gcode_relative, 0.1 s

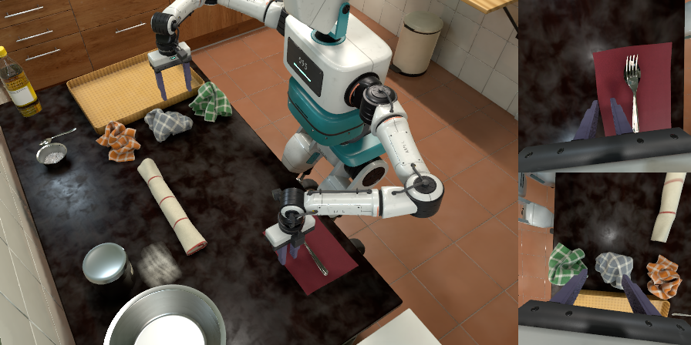R 478 -271 929, 0 0 -100, 100 8 0, 82. L 403 396 787, 0 0 -100, -100 -9 0, 28. Base. Camera 755 910 1897, -29 -57 -77, -89 45 0

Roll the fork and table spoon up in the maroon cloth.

T2 G91 G1 X-0.8 Y-3.0 Z-3.8
